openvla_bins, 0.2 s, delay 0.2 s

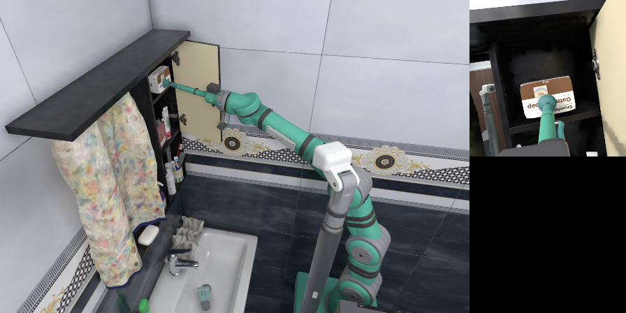R -239 -251 1054, -93 -32 19, 35 -57 75, 0. Camera 1295, 0 -80 -60

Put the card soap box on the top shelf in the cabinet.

121 130 132 128 128 128 0
